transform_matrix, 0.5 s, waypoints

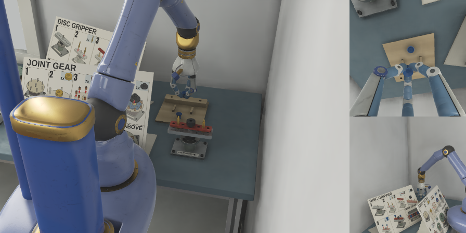R 520 -116 100, 0 0 -100, 67 75 0, 7, tips 0 -11 145, 10 6 146, -11 7 146. Base. Camera -718 -334 860, 81 16 -56, 21 -98 2
matrix: -0.746 0.666 0.002 0.520 0.666 0.746 0.004 -0.116 0.001 0.005 -1.000 0.100; gripper: 0.007; thumb: 0.000 -0.011 0.145; index: 0.010 0.006 0.146; middle: -0.011 0.007 0.146
base: 0.000 0.000 0.000

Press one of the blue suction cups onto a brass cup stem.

matrix: -0.814 0.581 -0.002 0.442 0.580 0.814 0.006 -0.158 0.005 0.004 -1.000 0.170; thumb: 0.000 0.006 0.135; index: -0.014 -0.008 0.129; middle: 0.011 -0.006 0.130
